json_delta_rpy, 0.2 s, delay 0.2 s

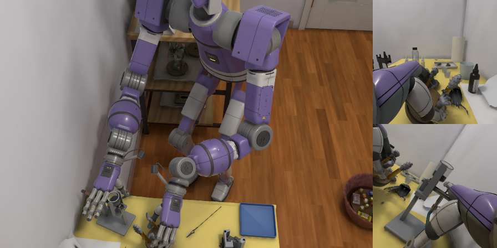R 649 -26 723, 46 17 -87, 84 23 49, 96, tips 47 -31 111, 26 149 89, 4 153 102, -18 145 97. L 657 160 746, 60 -25 -76, -65 -70 -29, 61, tips 15 -10 123, 20 -86 125, 4 -86 125, -13 -98 121. Base. Camera 1001 507 1827, -54 -35 -76, -54 84 0

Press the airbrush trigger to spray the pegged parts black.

{"left": {"position": {"x": 0.3, "y": 1.0, "z": -1.9}, "rotation": {"roll": 1.1, "pitch": -0.4, "yaw": 0.8}, "grip": 0.48}}
